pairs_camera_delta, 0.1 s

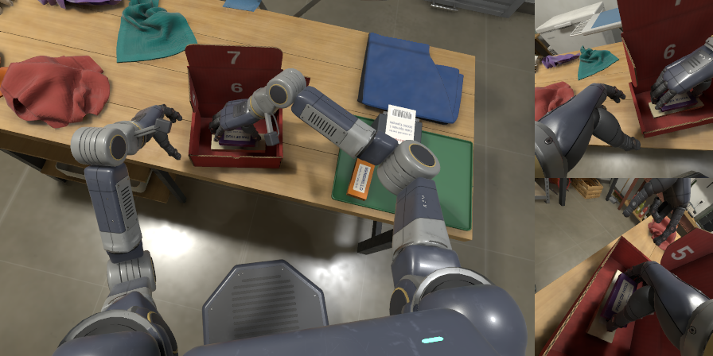R -82 -111 858, -4 32 95, -100 -2 -3, 96, tips 14 -10 124, 21 102 125, 4 100 125, -13 100 121, -27 96 106. L -221 -101 770, 33 30 90, 14 92 -36, 88, tips 15 5 124, 24 -98 126, 6 -98 125, -10 -41 66, -22 -39 60. Base. Camera 1610, 5 -32 -95

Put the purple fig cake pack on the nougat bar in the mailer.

R: position x=+0 y=+4 z=+14 rotation rx=+0.2 ry=+0.0 rz=+0.0 grip=-15 thumb thumb_x=-1 thumb_y=+12 thumb_z=+3 index index_x=+0 index_y=-4 index_z=+2 middle middle_x=+0 middle_y=-6 middle_z=+0 ring ring_x=+0 ring_y=-3 ring_z=+1 little little_x=+0 little_y=+0 little_z=+0 | L: position x=+0 y=+0 z=+0 rotation rx=+0.0 ry=-0.1 rz=-0.1 grip=-1 thumb thumb_x=+0 thumb_y=+0 thumb_z=+0 index index_x=+0 index_y=+0 index_z=+0 middle middle_x=+0 middle_y=+0 middle_z=+0 ring ring_x=+0 ring_y=+0 ring_z=+0 little little_x=+0 little_y=+0 little_z=+0 | base forward=+0 left=+0 turn_left=+0.0
